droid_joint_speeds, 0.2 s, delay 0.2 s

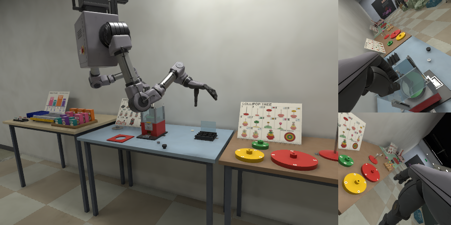R joints 5 12 122 146 92 -150, 480 -353 354, 5 -38 -92, 70 -64 30, 96, tips 15 -12 123, 26 105 124, 5 106 125, -16 106 122, -40 102 103. L joints 1 46 112 76 -77 -43, 437 350 329, 2 -5 -100, -50 87 -5, 0, tips 15 -42 124, 21 -54 125, 5 -54 125, -12 -43 56, -28 -40 51. Torso joints 694. Base. Camera -300 -1203 524, 52 83 -20, 84 -54 -4

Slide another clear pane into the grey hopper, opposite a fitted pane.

[0.00, 0.00, 0.00, 0.00, 0.00, 0.00, 0.00, 0.000, 0.000, 0.000, 0.000, 0.000, 0.000, 0.000, 0.000, 0.000, 0.000, 0.000, 0.000, 0.000, 0.000, 0.000, 0.00, -0.31, -0.34, -0.21, 0.02, -0.36, 1.00, 0.000, 0.000, 0.000, 0.000, 0.000, 0.000, 0.000, 0.000, 0.000, 0.000, 0.000, 0.000, 0.000, 0.000, 0.000, 0.000, 0.000, 0.000, 0.00]
